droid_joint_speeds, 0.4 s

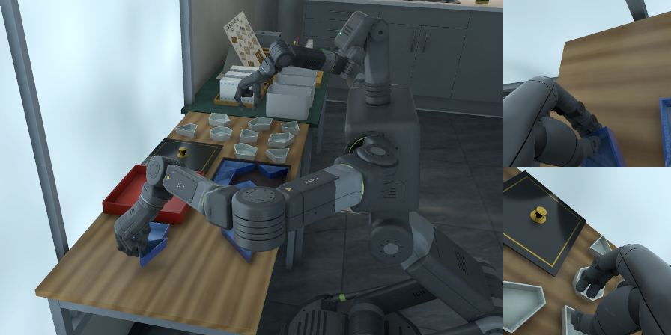R joints 96 84 -71 120 75 -74 38, 466 -368 165, 0 0 -100, 100 0 0, 22, tips 15 29 125, 24 65 125, 6 65 125, -10 41 66, -21 39 60. L joints 106 55 -102 95 63 -75 78, 586 336 56, -10 -6 -99, -83 -54 12, 0, tips 15 -38 124, 24 -50 126, 6 -52 125, -10 -41 58, -21 -40 53. Torso joints 175. Base. Camera 146 1173 797, 17 -86 -49, -98 -21 2

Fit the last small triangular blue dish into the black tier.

[0.00, 0.00, 0.00, 0.00, 0.00, 0.00, 0.00, 0.77, 0.000, 0.000, 0.000, 0.000, 0.000, 0.000, 0.000, 0.000, 0.000, 0.000, 0.000, 0.000, 0.000, 0.000, 0.000, 0.12, 0.01, 0.01, 0.37, 0.20, 0.29, -0.72, 1.00, 0.000, 0.000, 0.000, 0.000, 0.000, -0.002, 0.000, 0.000, 0.000, 0.000, -0.004, -0.005, -0.001, -0.002, -0.002, 0.001, 0.000, 0.000, 0.000]
